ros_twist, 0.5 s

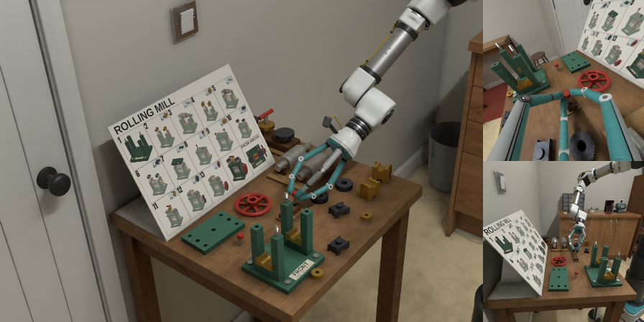R 493 -154 58, 53 68 -50, 33 -71 -62, 9, tips 0 -5 200, 16 11 202, -6 5 199. Base. Camera 198 1083 972, 28 -79 -54, -95 -30 -6

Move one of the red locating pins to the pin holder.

twist: {linear: {x: 0.000, y: -0.001, z: -0.002}, angular: {x: 0.00, y: -0.01, z: -0.01}}
gripper: {position: 0.000}
thumb: {thumb_x: 0.000, thumb_y: 0.000, thumb_z: 0.000}
index: {index_x: 0.000, index_y: 0.000, index_z: 0.000}
middle: {middle_x: 0.000, middle_y: 0.000, middle_z: 0.000}
cmd_vel: {linear: {x: 0.000, y: 0.000}, angular: {z: 0.000}}
